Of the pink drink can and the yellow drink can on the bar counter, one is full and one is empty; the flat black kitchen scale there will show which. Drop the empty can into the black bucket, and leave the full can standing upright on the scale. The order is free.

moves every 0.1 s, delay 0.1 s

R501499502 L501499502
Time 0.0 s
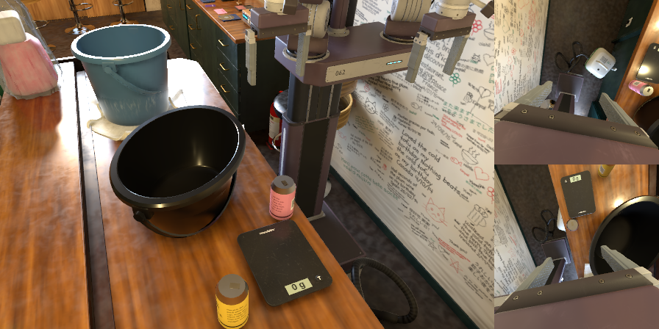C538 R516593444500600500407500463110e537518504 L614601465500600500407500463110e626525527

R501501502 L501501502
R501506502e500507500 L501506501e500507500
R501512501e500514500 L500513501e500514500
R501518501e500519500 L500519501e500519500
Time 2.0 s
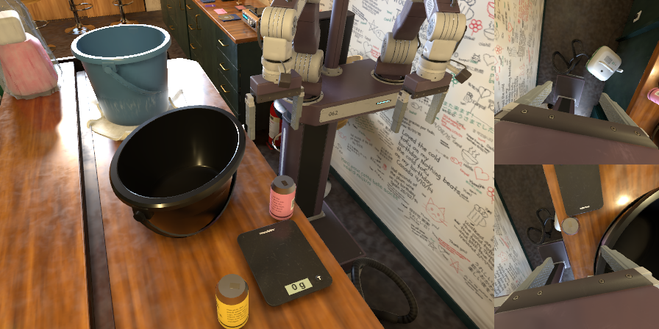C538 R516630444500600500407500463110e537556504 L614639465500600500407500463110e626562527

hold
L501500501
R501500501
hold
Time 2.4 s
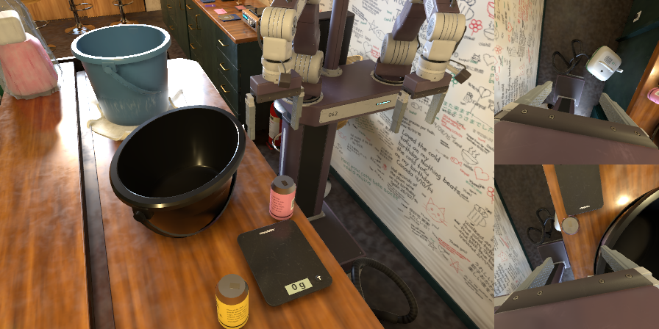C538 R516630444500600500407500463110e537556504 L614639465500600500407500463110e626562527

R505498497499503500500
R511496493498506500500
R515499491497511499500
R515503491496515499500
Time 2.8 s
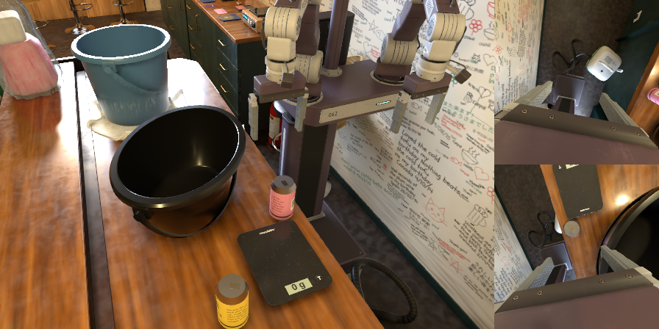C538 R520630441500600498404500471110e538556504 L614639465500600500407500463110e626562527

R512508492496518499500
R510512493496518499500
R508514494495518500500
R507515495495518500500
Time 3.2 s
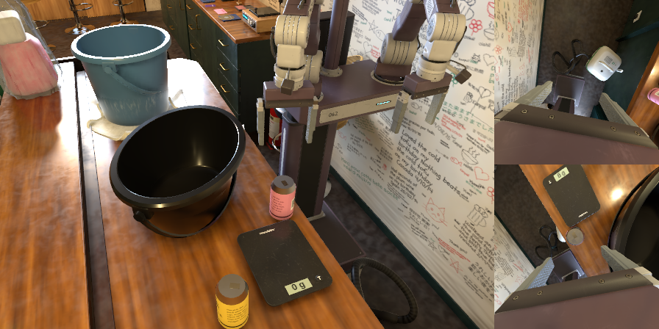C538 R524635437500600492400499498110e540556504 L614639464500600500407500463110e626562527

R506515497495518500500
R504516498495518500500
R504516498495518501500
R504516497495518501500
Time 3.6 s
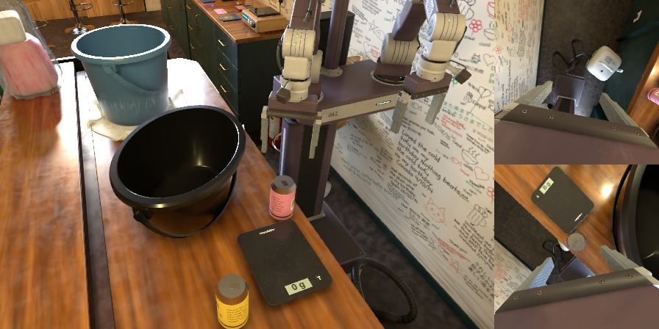C538 R526642435496599486403500526110e541555505 L614639465500600500407500463110e626562527

R503516497495517502500
R503516498496517502500
R502515498496518502500
R502515498496517502500
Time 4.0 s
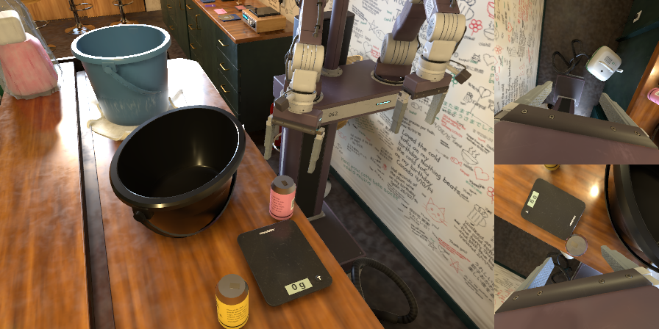C538 R527650434488598482414499551110e542556503 L614639465500600500407500463110e626562527

R501515498496514502500
R500515498497510501500
R500510499498506501500
R500504501
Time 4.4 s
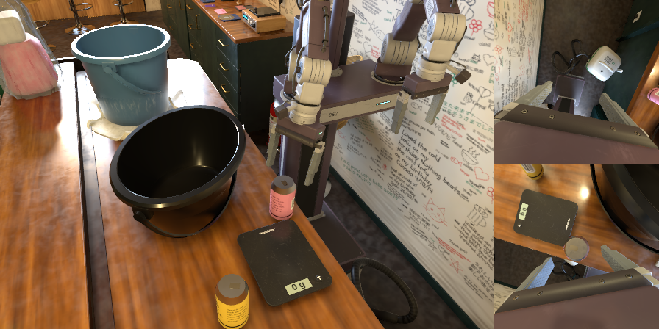C538 R527656432483597480423500564110e543557500 L614639464500600500407500463110e626562527

R500500501500500500500
hold
R501498502
R501499502
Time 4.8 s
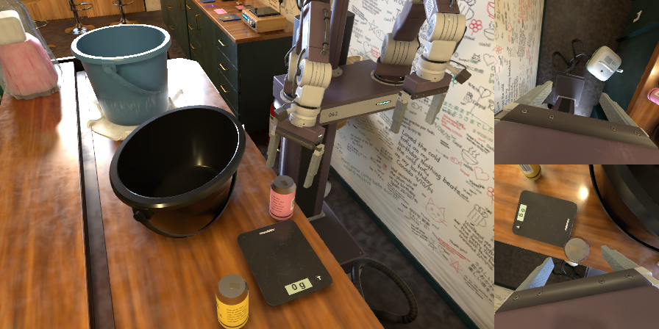C538 R527657432483597480423500564110e543557500 L614639464500600500407500463110e626562527

R499506500
R497515498
R496522497
R495525496
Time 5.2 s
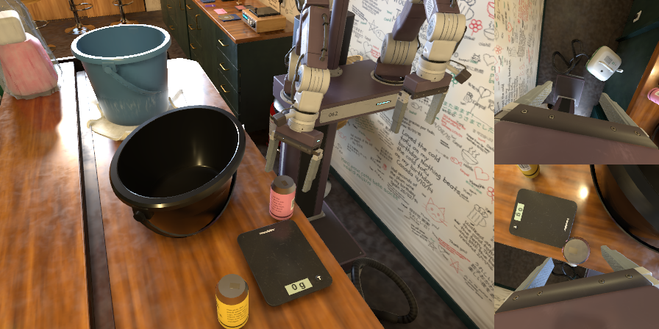C538 R525664431483597481423500564110e542559496 L614639465500600500407500463110e626562527

R495526496499500500500
R496525496
R497522497
R498517498499500500460
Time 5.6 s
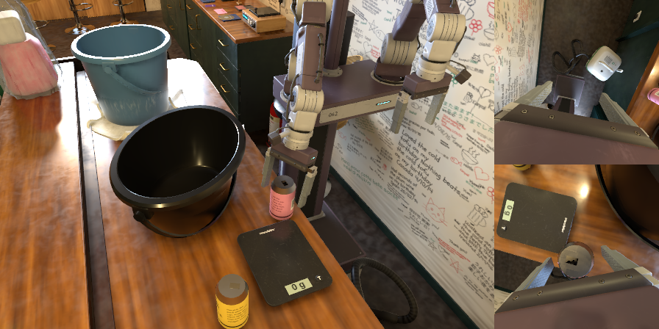C538 R523674429483597480423500564110e541564488 L614639464500600500407500463110e626562527

R499511499499500500460
R500504500500500500460
R500500501500500500484
hold
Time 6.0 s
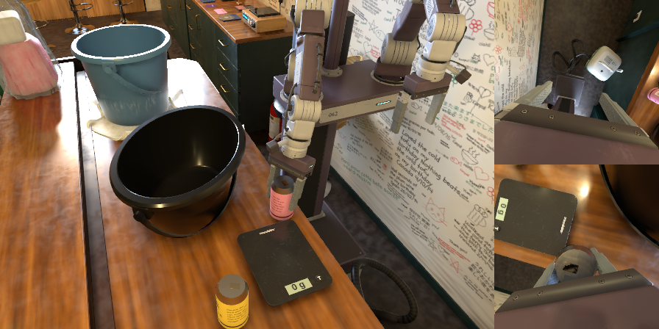C538 R523677428484597480423500564063e540566486 L614639465500600500407500463110e626562527

hold
hold
R500499501500500500504
hold
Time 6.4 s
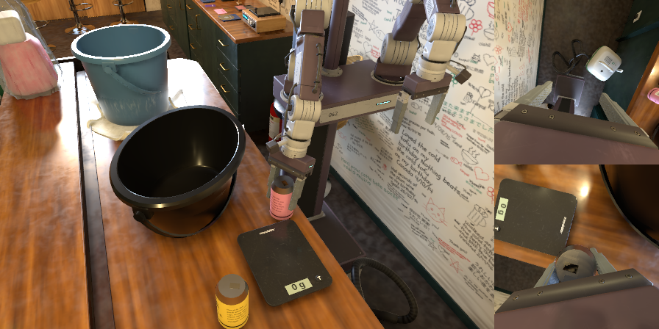C538 R523677428484597480423500564062e540566486 L614639464500600500407500463110e626562527

hold
hold
hold
R501499502
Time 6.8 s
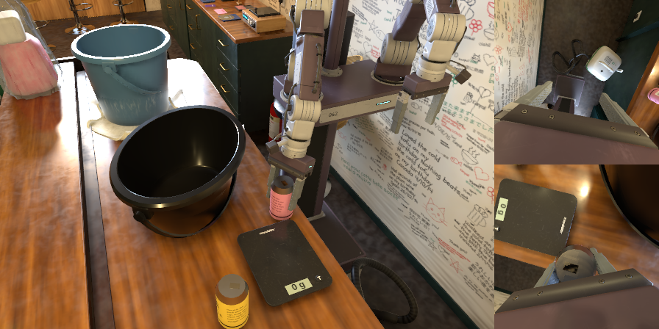C538 R523677428484597480423500564063e540566486 L614639464500600500407500463110e626562527

R501498503
hold
R501499502
hold
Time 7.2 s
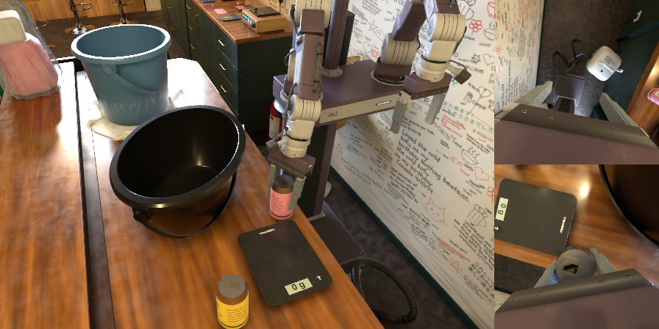C538 R523677428484597480423500564063e540566486 L614639464500600500407500463110e626562527

hold
R501488502
R501477500
R501467494
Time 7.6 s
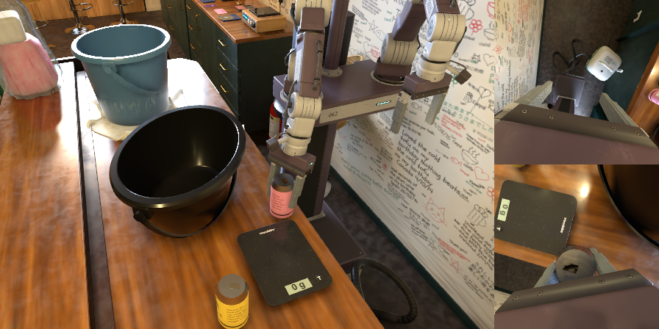C538 R523671428484597480423500564063e540564489 L614639464500600500407500463110e626562527

R500463486
R499469474
R499478462500500501500
R499489455
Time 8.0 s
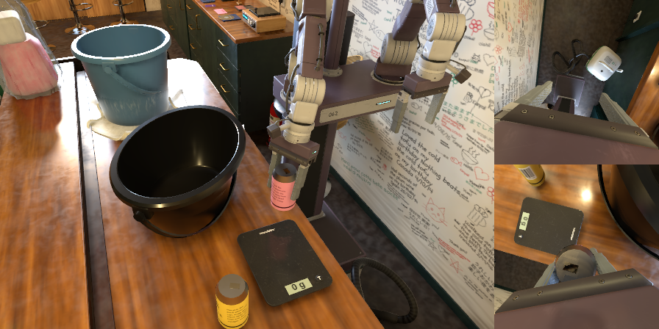C538 R522660417484597481423500564063e541565487 L614639465500600500407500463110e626562527

R499497453
R499504456
R500508461
R500512473
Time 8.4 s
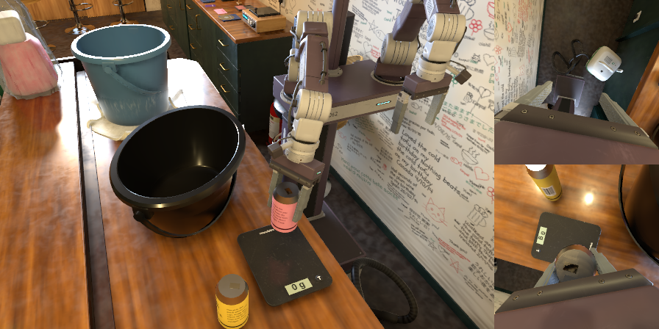C538 R522661398483597481423499564063e540579473 L614639464500600500407500463110e626562527

R500514485
R500509494
hold
hold
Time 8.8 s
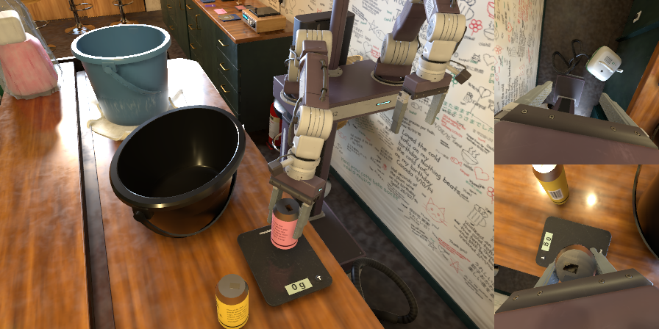C538 R522665394483597480423500564063e540584469 L614639464500600500407500463110e626562527

hold
R500508501
R500517501500500499500
R501517501
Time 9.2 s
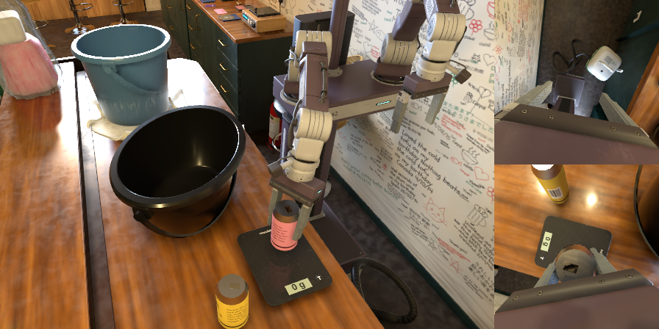C538 R522670394484597480423500564063e539586469 L614639464500600500407500463110e626562527

R501512502
R501507502
R500502502500501500540
R500500501500501500540
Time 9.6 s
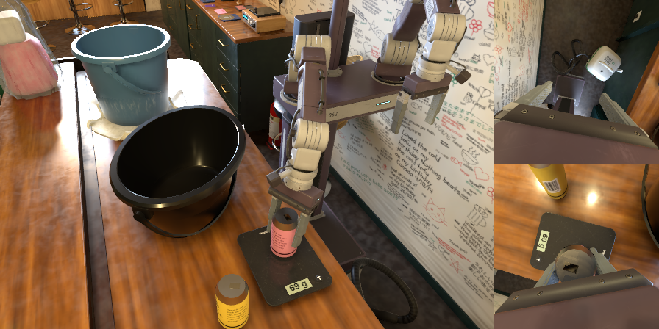C538 R522673394484597480424500565063e539587468 L614639465500600500407500463110e626562527

R500500501500500500540
R501499501500499500530
hold
hold
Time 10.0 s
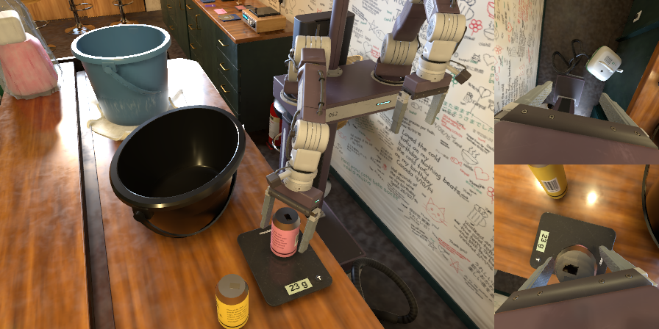C538 R522673394484597481423500564110e539587468 L614639464500600500407500463110e626562527

hold
hold
R500499501500501500460
R500499501500501500460
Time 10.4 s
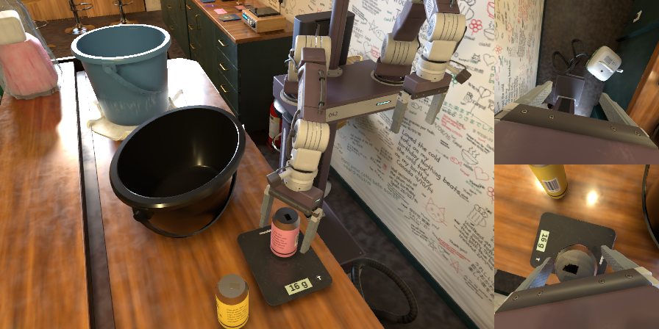C538 R522673394484597481424500565110e539588468 L614639465500600500407500463110e626562527

R500499502500500500460
R501499502500499500460
R501498502499500500481
hold
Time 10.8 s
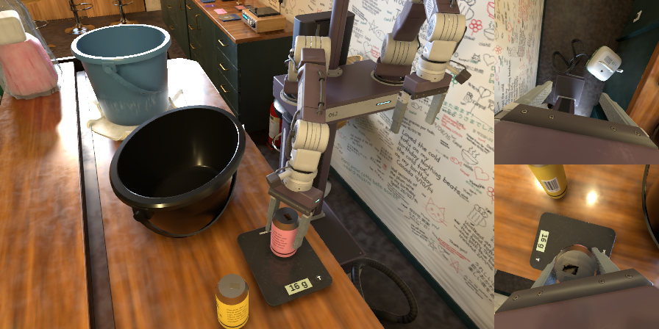C538 R522673394484597480424501565064e539587468 L614639464500600500407500463110e626562527

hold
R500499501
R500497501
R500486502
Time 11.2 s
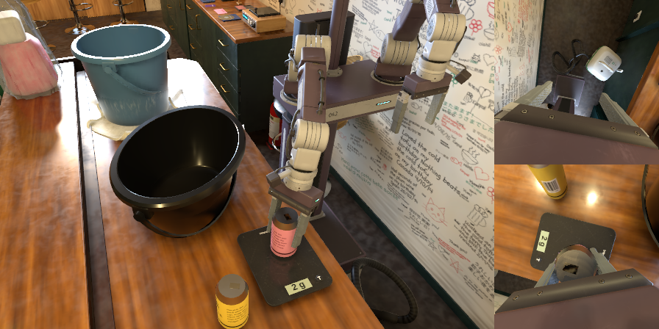C538 R522673394484597480424501565062e539587468 L614639464500600500407500463110e626562527

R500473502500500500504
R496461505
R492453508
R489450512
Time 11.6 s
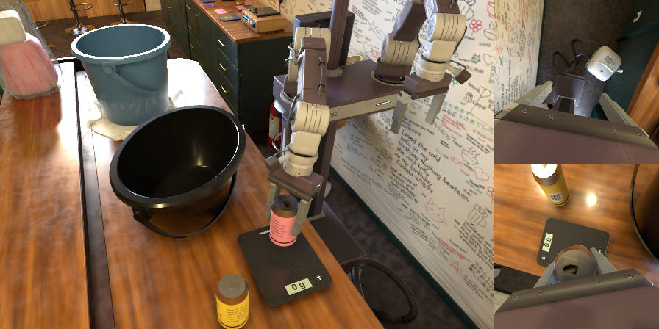C538 R519655396484597480424501565064e539581472 L614639465500600500407500463110e626562527

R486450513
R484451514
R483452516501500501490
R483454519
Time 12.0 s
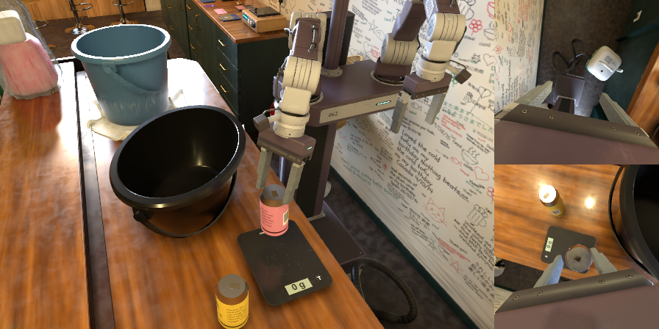C538 R513637401484597480424501564057e536575477 L614639464500600500407500463110e626562527

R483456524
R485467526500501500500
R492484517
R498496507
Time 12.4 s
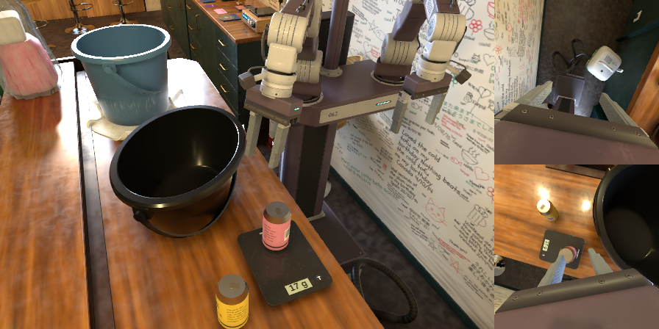C538 R507623409484597480424501565054e534569484 L614638465500600500407500463110e626562527

R501500501
R501499500500500500540
R504504500500500500540
R510514499500500501540
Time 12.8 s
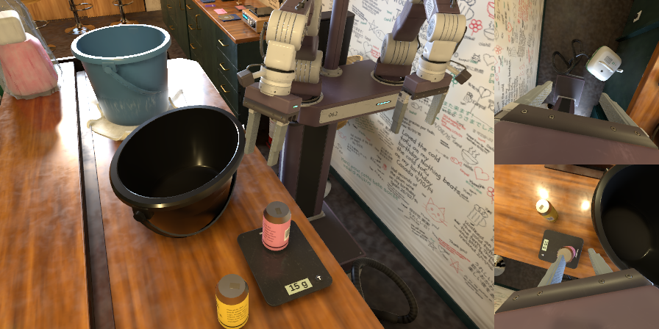C538 R508625408484597480424500565090e534569484 L614639464500600500407500463110e626562527

R517525496500500501535
R522535493
R524540492
R522540492
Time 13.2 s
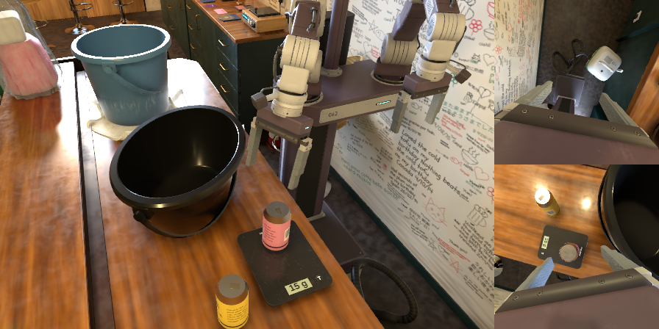C538 R516639405483597481424499565109e538570482 L614639465500600500407500463110e626562527

R517535493
R510528495500501499500
R505516498
R502505500
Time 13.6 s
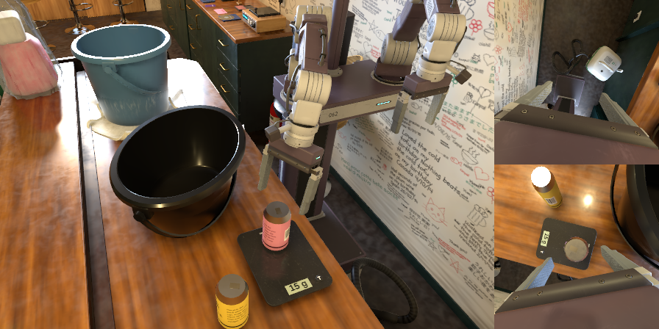C538 R521651402483597481425500566109e540573478 L614639464500600500407500463110e626562527

R501500502
hold
hold
R500505500
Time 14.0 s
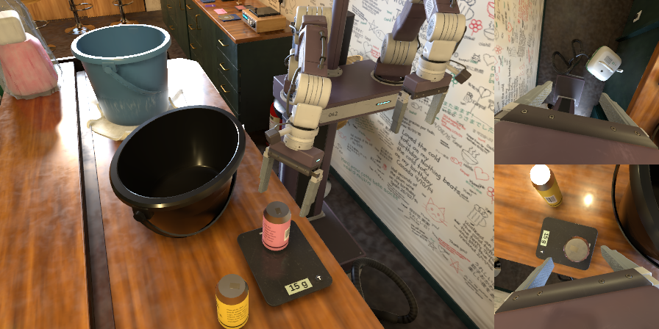C538 R521652402483597481425500566109e540573478 L614639465500600500407500463110e626562527

R498515498499499500500
R496522498
R495525497499500501500
R496526497
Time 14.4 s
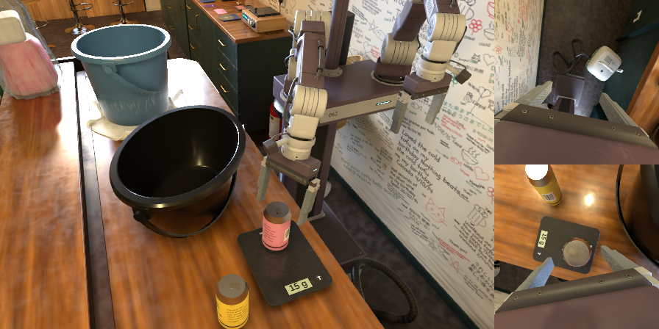C538 R519662401483596480424500565109e539576475 L614639464500600500407500463110e626562527

R496526497
R496523497
R497519497500500500460
R498512498500500500460
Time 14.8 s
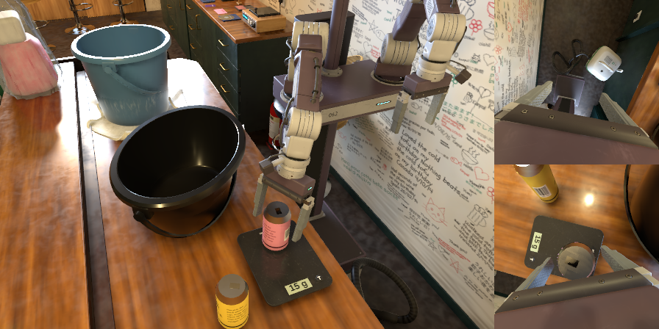C538 R517671399483597480424500565105e537582471 L614639464500600500407500463110e626562527

R500504500499500500460
R501500501499500500482
hold
R500499502
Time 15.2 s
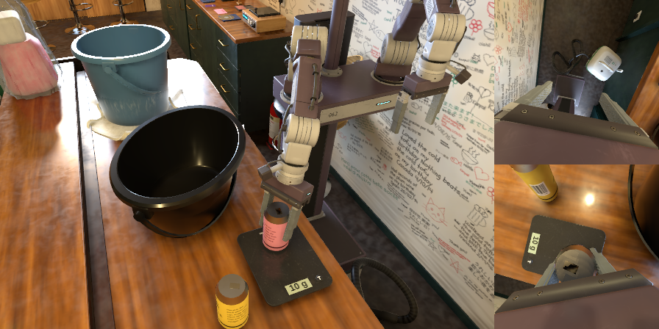C538 R517673399483596480424500565061e537583471 L614639465500600500407500463110e626562527

hold
hold
R501491501
R501478501
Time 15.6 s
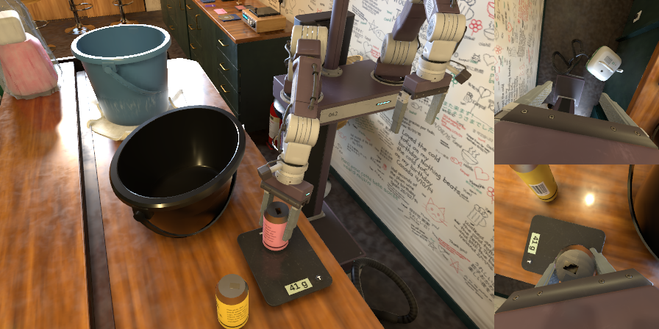C538 R517670398483596480424500565061e537582471 L614639464500600500407500463110e626562527

R498464504
R494453507
R491448509
R488447510
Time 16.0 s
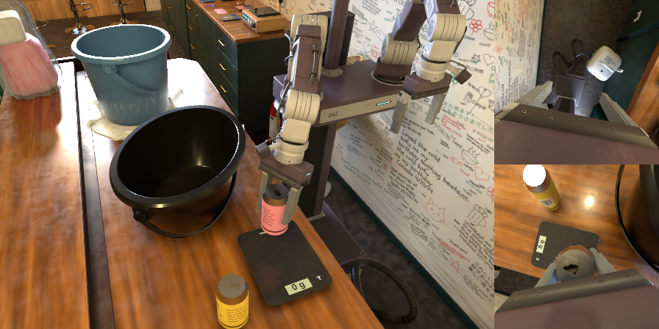C538 R514651401483596479424501565061e537575477 L614639465500600500407500463110e626562527

R486448512501501500500
R486449512
R485450515
R484451519
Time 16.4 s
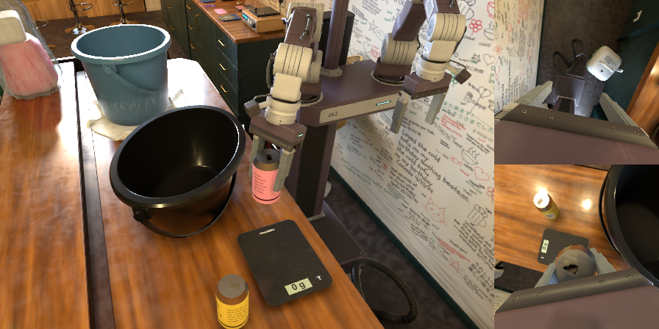C538 R508632405483596480425500566061e534571481 L614639464500600500407500463110e626562527

R484454525
R484459533501501500500
R485470542
R486483549
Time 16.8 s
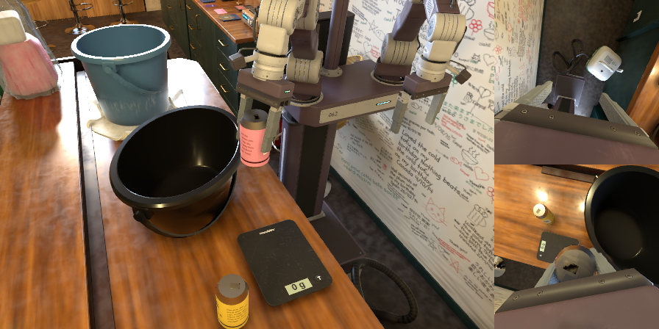C538 R501615418483596480425501566061e533563491 L614639464500600500407500463110e626562527

R480493548501501501500
R470497542
R460500528501501500500
R451503512
